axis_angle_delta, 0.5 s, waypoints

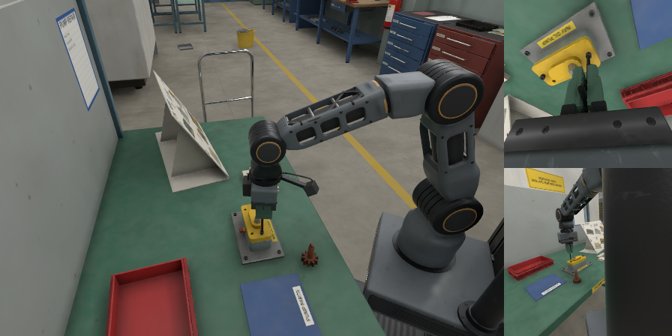R 443 227 135, 0 0 -100, -36 93 0, 4. Base. Camera 241 696 633, 36 -72 -59, -90 -44 -1

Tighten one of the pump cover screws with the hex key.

position: 0.1 0.1 -1.3; gripper: 0.0
base: 0.0 0.0 0.0
